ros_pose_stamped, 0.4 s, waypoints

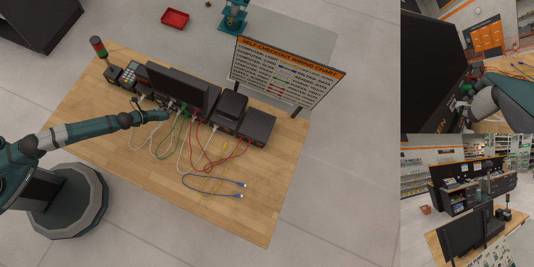R 618 696 994, 0 87 -50, 100 0 0, 4, tips 16 33 124, 16 60 125, 7 45 63. Base. Camera 992 262 2088, -15 31 -94, 90 43 0
pose: {position: {x: 0.6183, y: 0.6959, z: 0.9941}, orientation: {x: -0.611, y: -0.611, z: -0.357, w: 0.354}}
gripper: {position: 0.0041}
thumb: {thumb_x: 0.0161, thumb_y: 0.0331, thumb_z: 0.1238}
index: {index_x: 0.0156, index_y: 0.0596, index_z: 0.1254}
middle: {middle_x: 0.0069, middle_y: 0.0447, middle_z: 0.0629}
base: {forward: 0.0000, left: 0.0000, turn_left: 0.000}

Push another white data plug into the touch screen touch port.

pose: {position: {x: 0.6205, y: 0.6983, z: 0.9917}, orientation: {x: -0.611, y: -0.611, z: -0.357, w: 0.354}}
gripper: {position: 0.0004}
thumb: {thumb_x: 0.0161, thumb_y: 0.0397, thumb_z: 0.1218}
index: {index_x: 0.0166, index_y: 0.0532, index_z: 0.1236}
middle: {middle_x: 0.0068, middle_y: 0.0448, middle_z: 0.0624}
base: {forward: -0.0010, left: 0.0000, turn_left: 0.001}
